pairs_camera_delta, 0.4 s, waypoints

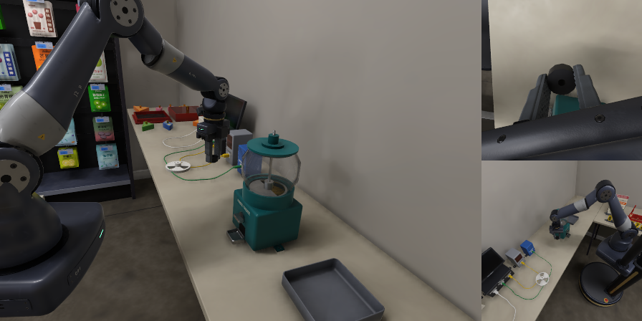R -92 -11 914, -6 92 38, 58 -28 77, 31. Camera 518, 5 -92 -39

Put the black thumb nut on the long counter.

position x=-44 y=+71 z=+68 rotation rx=-0.9 ry=+18.3 rz=+7.8 grip=-5
